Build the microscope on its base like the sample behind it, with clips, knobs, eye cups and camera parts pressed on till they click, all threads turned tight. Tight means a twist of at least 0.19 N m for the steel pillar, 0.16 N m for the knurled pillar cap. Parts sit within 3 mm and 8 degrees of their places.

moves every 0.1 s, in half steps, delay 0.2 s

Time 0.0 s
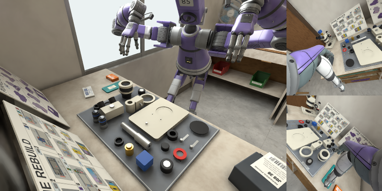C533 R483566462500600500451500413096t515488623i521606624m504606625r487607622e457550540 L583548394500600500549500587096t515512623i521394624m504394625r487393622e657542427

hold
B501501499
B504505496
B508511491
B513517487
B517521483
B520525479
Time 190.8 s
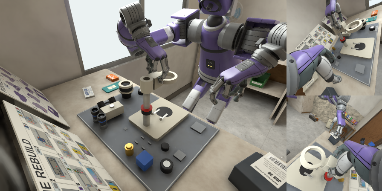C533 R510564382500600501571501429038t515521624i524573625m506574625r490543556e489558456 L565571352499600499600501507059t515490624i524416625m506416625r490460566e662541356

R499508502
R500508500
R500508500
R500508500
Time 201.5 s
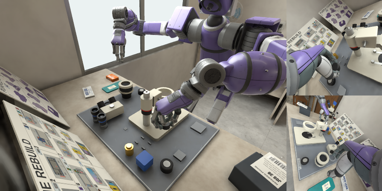C533 R470571451500600501490501401054t515513625i523582625m506581625r490540566e493551539 L516589350500600500599500511024t515473624i524434625m506434625r490457556e613540346

L458436569
L458436569e445458519
L463450561
L468466554
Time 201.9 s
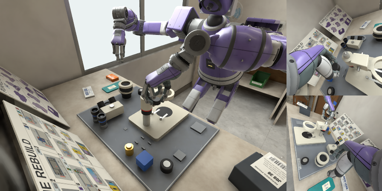C533 R470572452500600501490501401054t515513625i523582625m506581625r490540566e493552539 L507574364500600500599500511024t515473624i524434625m506434625r490457556e602533349

L480496535
L489516517
L496516505
hold
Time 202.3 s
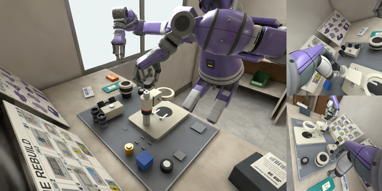C533 R470572452500600501490501401054t515513625i523582625m506581625r490540566e493551539 L501569374500600500599499511024t515473624i524434625m506434625r490457556e596530352

hold
L500502500
L503506499502500501500
L503508499
L501510498501500503500
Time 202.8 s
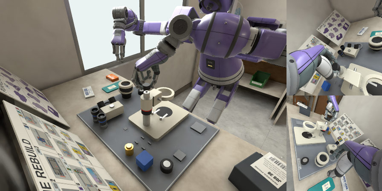C533 R470572452500600501490501401054t515513625i523582625m506581625r490540566e493551539 L501570374500600500599500511024t515473624i524434625m506434625r490457556e596531352

L500510500501500503500
L500510500
L500510500
hold
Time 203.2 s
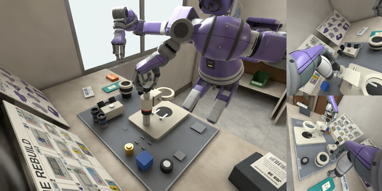C533 R470572452500600501490501401054t515513625i523582625m506581625r490540566e493551539 L501573374499600502599501511024t515473624i524434625m506434625r490457556e597533351

Lt503484496
L500500500
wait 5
L499502502499500497500
L497502501497504497500
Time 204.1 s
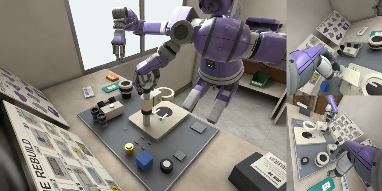C533 R470572452500600501490501401054t515513625i523582625m506581625r490540566e493551539 L501573374499600502599501511024t515474624i524434625m506434625r490457556e597533351

L497502501496528499500
L500502500498556499500
L500502500501578498500
L500502500501590498500
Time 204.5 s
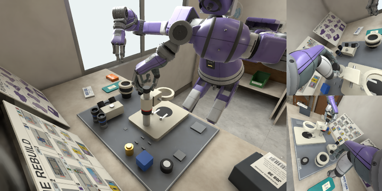C533 R470572452500600501490501401054t515513625i523582625m506581625r490540566e493551539 L501573374501600499599499490024t516474624i524434625m506434625r490457556e596535351

L499502502502596501500
L500502500502596501500t500484496m500506498
L500502500500594500500e426504540
L499502502500596500500t500488497i499507498m500505499
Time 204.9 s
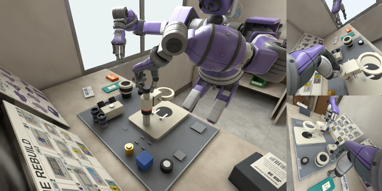C533 R470572451499600501490501401054t515513625i523582625m506581625r490540566e493551539 L501573374501600500571500429024t517474624i524434625m506435625r490457556e587541355

L500502500500584500500t500496499i500502499m500502499
L500502500500566500500t500501500i500499500m500499500
L500502500498508499500t500501500i500499500
L500502500496448499500t500501500i500498500m500498500e553508454
